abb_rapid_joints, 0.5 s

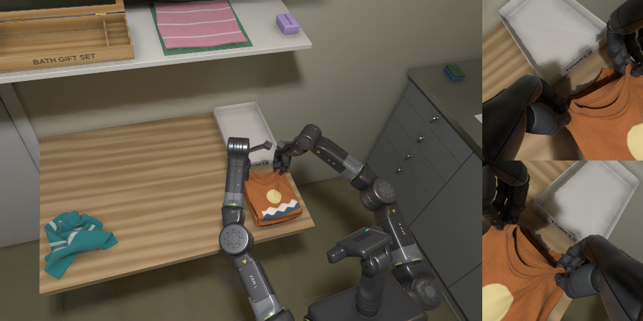R joints 123 9 -83 44 -88 86 -145, 700 -36 84, -35 16 -92, 93 11 -34, 0, tips 16 43 122, 21 58 125, 4 58 124, -12 54 121, -28 56 109. L joints 119 9 -67 35 81 -92 17, 719 98 83, -37 -11 -92, -91 23 34, 0, tips 15 -42 124, 21 -55 126, 3 -50 125, -13 -48 122, -27 -50 109. Torso joints 85. Base. Camera -48 537 1244, 56 -30 -77, -36 -93 9
T_ROB_R: MoveAbsJ [123.1,8.7,-82.9,44.3,-87.7,85.6,-144.6], vmax, fine, tool0;
T_ROB_R: g_MoveTo 0.0;
T_ROB_R: Set_thumb [15.8,43.1,122.1];
T_ROB_R: Set_index [20.7,58.3,124.9];
T_ROB_R: Set_middle [3.7,57.6,124.3];
T_ROB_R: Set_ring [-12.4,54.4,121.2];
T_ROB_R: Set_little [-28.1,56.1,109.4];
T_ROB_L: MoveAbsJ [118.6,9.3,-67.2,34.7,80.5,-91.6,17.0], vmax, fine, tool0;
T_ROB_L: g_MoveTo 0.0;
T_ROB_L: Set_thumb [15.0,-41.9,124.1];
T_ROB_L: Set_index [20.7,-55.2,125.5];
T_ROB_L: Set_middle [3.4,-50.4,125.4];
T_ROB_L: Set_ring [-12.5,-48.2,121.9];
T_ROB_L: Set_little [-27.5,-49.8,109.5];
Set_torso [85.1];
Set_base [0.0,0.0,0.0];

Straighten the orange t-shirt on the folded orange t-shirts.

T_ROB_R: MoveAbsJ [122.4,6.0,-82.7,38.0,-86.5,87.4,-147.8], vmax, fine, tool0;
T_ROB_R: g_MoveTo 0.2;
T_ROB_R: Set_thumb [17.1,52.8,118.0];
T_ROB_R: Set_index [20.5,51.1,122.0];
T_ROB_R: Set_middle [4.0,55.7,123.3];
T_ROB_R: Set_ring [-12.4,54.3,121.2];
T_ROB_R: Set_little [-28.0,56.1,109.5];
T_ROB_L: MoveAbsJ [119.9,3.8,-67.3,22.2,80.7,-92.2,10.9], vmax, fine, tool0;
T_ROB_L: Set_thumb [17.0,-58.5,117.4];
T_ROB_L: Set_index [20.0,-46.5,122.3];
T_ROB_L: Set_middle [4.3,-45.3,122.9];
T_ROB_L: Set_ring [-12.6,-47.6,122.0];
T_ROB_L: Set_little [-27.3,-49.8,109.4];
Set_base [0.1,0.0,0.0];
